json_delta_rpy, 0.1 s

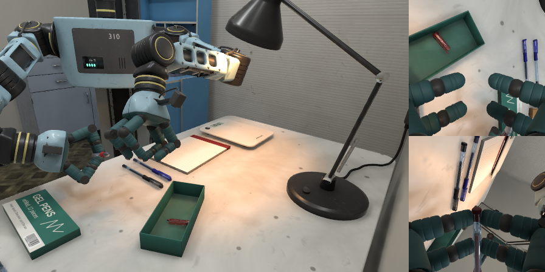R 527 84 78, -37 87 -32, -50 10 86, 2, tips 19 -9 107, 19 9 107, -19 9 107, -19 -9 107. L 629 177 110, 54 -8 -84, 57 -70 43, 22, tips 19 19 109, 19 -19 109, -19 -19 109, -19 19 109. Camera 1057 243 341, -92 10 -38, 9 100 3

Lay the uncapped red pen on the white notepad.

{"right": {"grip": 0.00}, "left": {"position": {"x": -7.7, "y": -12.1, "z": 3.4}, "rotation": {"roll": -0.1, "pitch": -1.0, "yaw": -4.0}}}
